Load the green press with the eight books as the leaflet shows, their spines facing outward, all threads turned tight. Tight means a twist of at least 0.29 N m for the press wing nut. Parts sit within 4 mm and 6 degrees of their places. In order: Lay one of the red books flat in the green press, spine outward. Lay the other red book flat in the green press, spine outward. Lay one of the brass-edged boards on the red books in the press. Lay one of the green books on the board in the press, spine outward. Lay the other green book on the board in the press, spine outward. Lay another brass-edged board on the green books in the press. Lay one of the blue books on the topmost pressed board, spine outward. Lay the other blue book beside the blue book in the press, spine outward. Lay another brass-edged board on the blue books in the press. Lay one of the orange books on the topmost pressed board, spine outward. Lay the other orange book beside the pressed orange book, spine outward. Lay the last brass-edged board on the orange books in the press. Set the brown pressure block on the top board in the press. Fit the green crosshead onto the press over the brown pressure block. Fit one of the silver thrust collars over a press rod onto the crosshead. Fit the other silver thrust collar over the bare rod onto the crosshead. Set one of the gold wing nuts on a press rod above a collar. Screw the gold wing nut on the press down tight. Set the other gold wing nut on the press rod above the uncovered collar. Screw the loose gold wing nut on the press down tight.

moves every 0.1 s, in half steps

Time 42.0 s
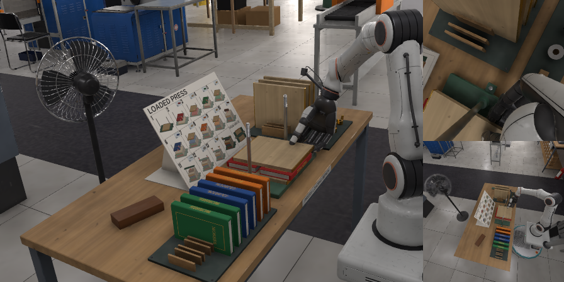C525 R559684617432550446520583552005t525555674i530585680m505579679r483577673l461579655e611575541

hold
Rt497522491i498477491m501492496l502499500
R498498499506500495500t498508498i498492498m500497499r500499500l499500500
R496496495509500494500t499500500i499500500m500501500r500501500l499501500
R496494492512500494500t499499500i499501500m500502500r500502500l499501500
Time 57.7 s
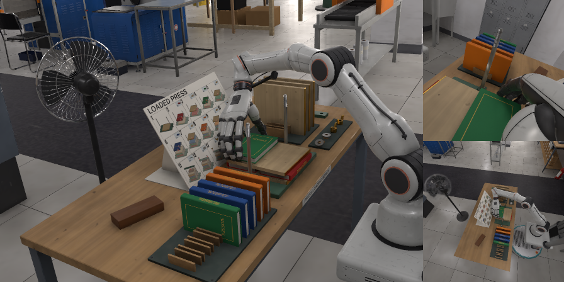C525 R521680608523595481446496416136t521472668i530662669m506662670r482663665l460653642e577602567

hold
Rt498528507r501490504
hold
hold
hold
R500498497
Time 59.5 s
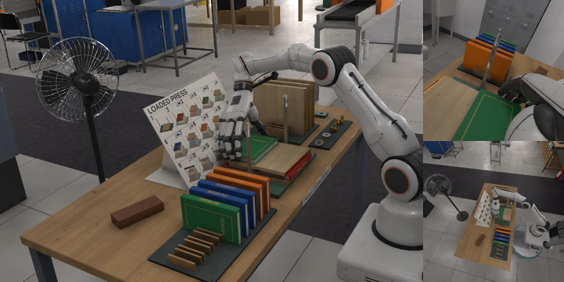C525 R521680608523596481446496416136t522466665i530667665m506667666r482668662l461656640e577601566

Rt500492493m500509492r500507492
Ri500504496r500505495
Rt501500498l498506494
hold
hold
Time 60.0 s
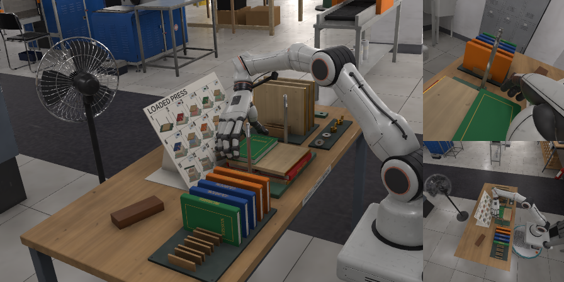C525 R521680608523596481446496416136t522457657i530675657m506676658r482676653l459671626e577601566

hold
R500480503
R498460506502500501500
R490444493507504500500
R481438476514510501500
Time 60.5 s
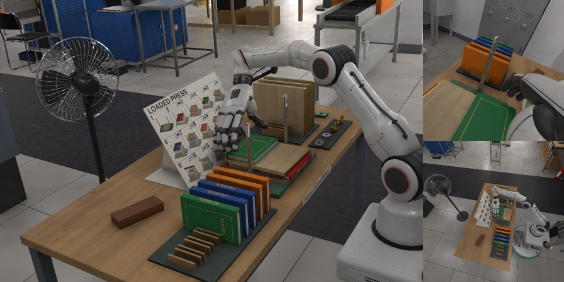C525 R520673609522596483445498417136t522457656i530675657m506676658r482676653l458672625e578600565

R468434456522516501500
R459436448527520500500
R456438442532522501500
R458438442530522503500
R460438440529520504500
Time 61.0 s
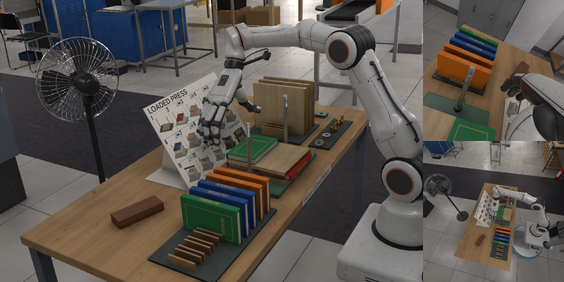C525 R509656596522597503430518431136t522457656i530675657m506676658r482676653l458672625e584583544

R461440439532518504500
R461442434532518504500
R461444431531518505500
R462448430531518505500
R461450424531518505500
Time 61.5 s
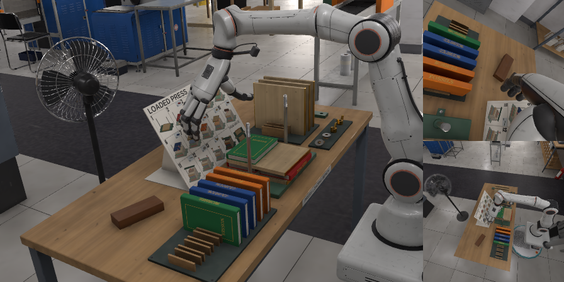C525 R498642580524593528419535453136t522457656i530675657m506676658r482676653l458672625e593574525

R462454420532518507500
R463460418532518507500
R465468412531516505500
R466476408531516505500
R467486406532516507500
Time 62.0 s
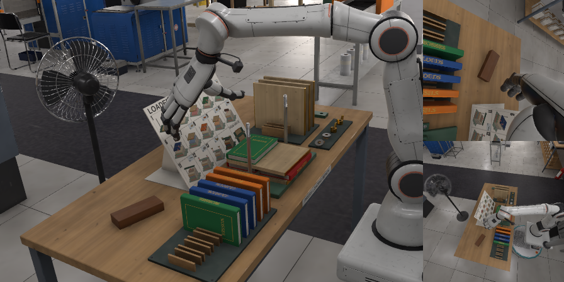C525 R488632559528582550411542481136t522457656i530675657m506676658r482676653l458672625e598571514

R470496403532516507500
R472510403530514507500
R475522402531514508500
R480536403531516508500
R484546407530516507500
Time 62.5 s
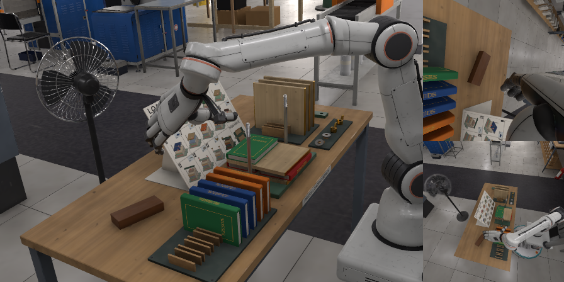C525 R480635533532566568408537508136t522457656i530675657m506676658r482676653l458672625e592573506

R490558413530516507500
R493568418531516508500
R497578426531518508500
R501586431528518509500
R504592438528518509500
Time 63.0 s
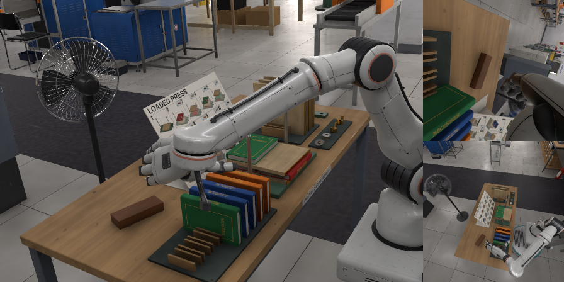C525 R478652511539548578408522532136t522457656i530675657m506676658r482676653l458672625e576581493

R506594445530518510500
R510598453530518510500
R513596462526518509500
R515580479521516505500
R515552496515510503500
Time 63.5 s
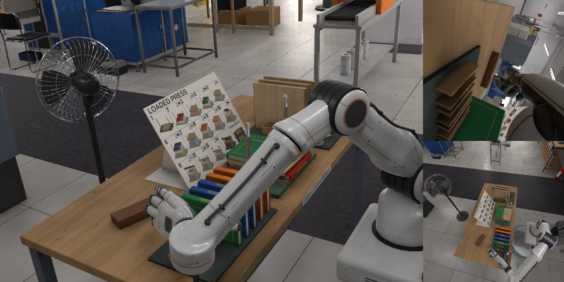C525 R481676499548532582413502550136t522457656i530675657m506676658r482676653l458672625e559599477

R512526504
hold
R503500502
R502500501500502500500
R502498501
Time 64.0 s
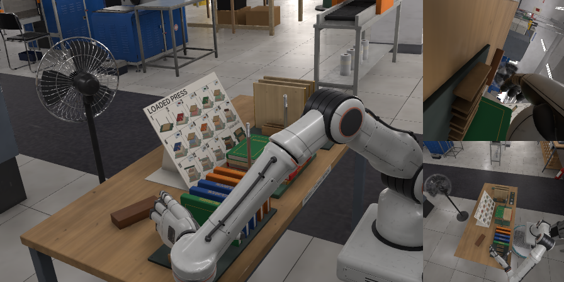C525 R482680500549530582415500552136t522457656i530675657m506676658r482676653l458672625e557601476

hold
hold
hold
R502498504
hold
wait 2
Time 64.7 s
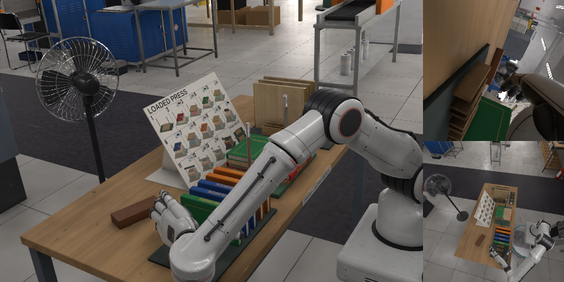C525 R482679500550530581415500552136t522457656i530675657m506676658r482676653l458672625e557601476

R513506517
R522512534
R525512541500502500500
R521510535
R515506521
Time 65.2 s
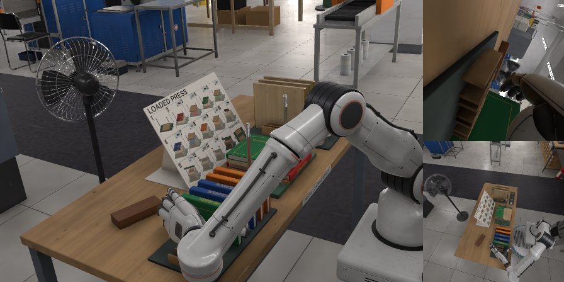C525 R487682507551530581415500553136t522457656i530675657m506676658r482676653l458672625e558598479

hold
hold
hold
Rt500504505i500495505m500494505r500494505l502494506
Rt500512509i500489510m500488510r500489510l502489511
Rt500512508i500488510m500488510r500488510l502488511
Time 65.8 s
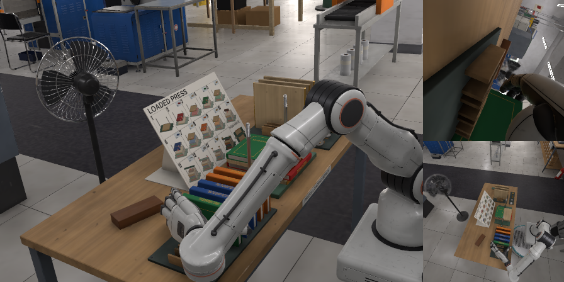C525 R487683508550530581415500553136t521461661i530671662m506671663r482671658l460666631e559598479

Rt500509505i500487509m500488509r500488509l500489509
Rt500504504i500497501m500499500r500498501l500497502
Rt500508503i500492502m500497498r500497501
Rt500521508i500487503m500495498r501495501
Rt500525509i499484505m500492501r501495502
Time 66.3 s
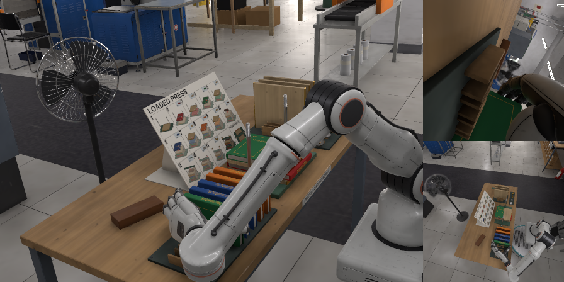C525 R487683508550530581415500553136t523469666i530663667m506664667r482664664l460659637e558598479

Rt499525509i499480508m500488505l500499501
Rt499530508i500479508m500487505l500495504
Rt499531508i500478508m500487505
Rt498532508i500478508l500495504
Rt498531508m501487504r501496502
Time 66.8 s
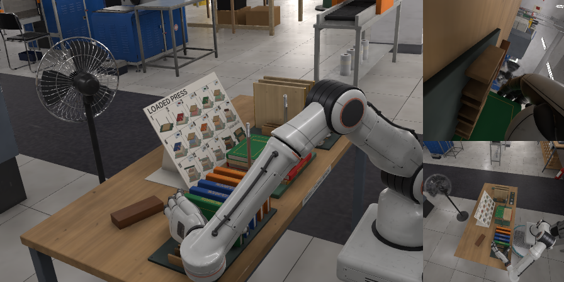C525 R487683508550530582415499552136t523471667i530662668m505663669r482663664l460654641e559597479

hold
hold
R505486504498504499500t498531508r500494502
R505464504
R505436504498504503500
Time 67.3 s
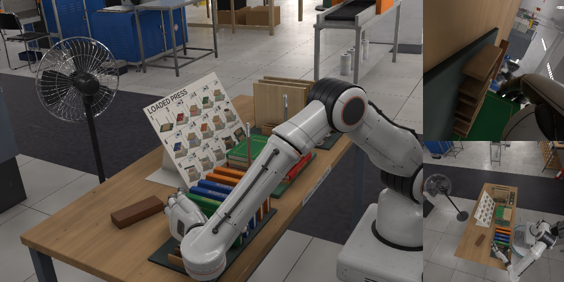C525 R487681508549530582414500552136t526472668i532663669m507662670r483663665l460652643e560596480

R505414504497508510500t493531507m499487503
R505404506495512516500
R505392506495516524500
R510386507493518530500
R514384511493518532500
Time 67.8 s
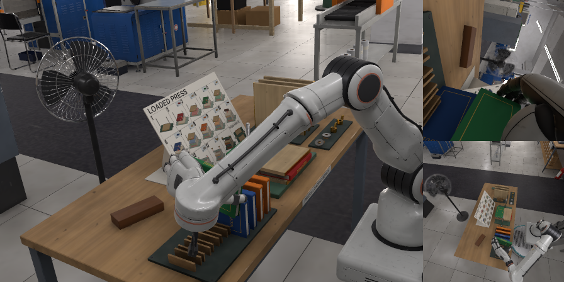C525 R488654509551544574422488561136t523472668i531662669m506662670r482663665l460652643e570586486

R521388515495518531500
R527392520493520530500
R538396526493520530500
R549404534493520530500t494530507r501494502
R561418545493520530500
